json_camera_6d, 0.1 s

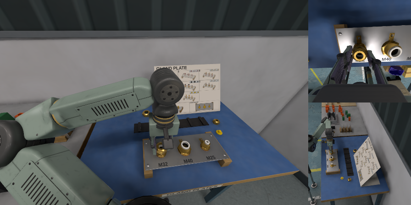R 27 162 380, 0 81 58, 100 -5 7, 38. Base. Camera 1323, 0 -81 -58
{"arm": {"position": [0.027, 0.162, 0.380], "rotation": [-0.082, -0.580, 0.810, 0.997, -0.048, 0.066], "gripper": 0.038}, "base": [0.000, 0.000, 0.000]}

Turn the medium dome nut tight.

{"arm": {"position": [0.027, 0.162, 0.380], "rotation": [0.404, -0.532, 0.744, 0.915, 0.235, -0.329], "gripper": 0.033}, "base": [0.000, 0.000, 0.000]}
